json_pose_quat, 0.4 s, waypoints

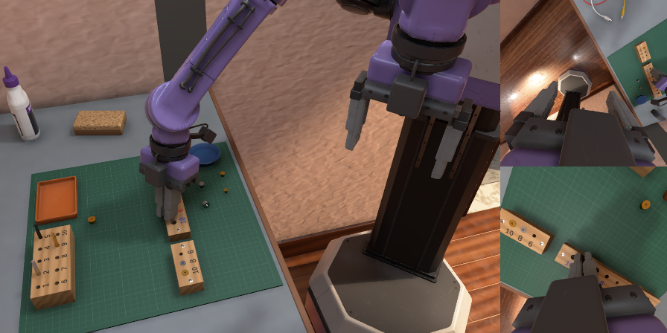R 562 -404 35, 21 -1 -98, -5 -100 0, 7. L 547 -44 318, 0 0 -100, 0 -100 0, 94. Camera 1012 8 675, -66 -35 -67, -48 88 1
{"right": {"position": [0.562, -0.404, 0.035], "rotation": [0.003, 0.994, -0.027, 0.107], "gripper": 0.007}, "left": {"position": [0.547, -0.044, 0.318], "rotation": [0.000, 1.000, 0.001, 0.000], "gripper": 0.094}}

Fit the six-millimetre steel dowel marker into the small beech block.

{"right": {"position": [0.562, -0.404, 0.039], "rotation": [0.002, 0.994, -0.026, 0.107], "gripper": 0.006}}
